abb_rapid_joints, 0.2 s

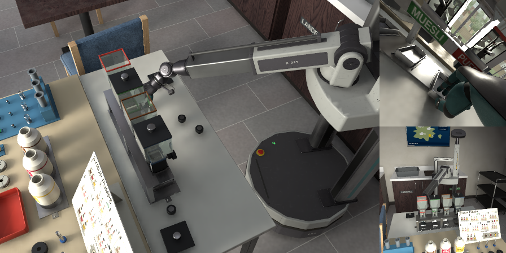R joints 21 70 256 47 -36 -68, 841 -195 29, 22 2 -98, 94 28 21, 14, tips 15 33 121, 24 62 123, 6 62 122, -9 31 76, -18 31 67. Torso joints 689. Base. Camera 777 912 1322, -9 -59 -80, -99 15 -1
MoveAbsJ [20.6,70.3,255.9,46.8,-36.1,-68.1], vmax, fine, tool0;
g_MoveTo 13.7;
Set_thumb [15.1,33.2,121.5];
Set_index [23.8,61.8,122.7];
Set_middle [5.9,62.0,122.4];
Set_ring [-8.5,30.7,76.0];
Set_little [-17.5,31.5,67.4];
Set_torso [689.4];
Set_base [0.0,0.0,0.0];

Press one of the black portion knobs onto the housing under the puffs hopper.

MoveAbsJ [22.1,68.1,254.3,66.3,-35.0,-85.4], vmax, fine, tool0;
g_MoveTo 13.9;
Set_thumb [15.3,33.3,121.5];
Set_index [23.8,61.6,122.4];
Set_middle [6.6,62.0,122.2];
Set_ring [-8.4,31.2,77.8];
Set_little [-17.4,31.9,70.0];
Set_base [0.0,0.1,0.0];
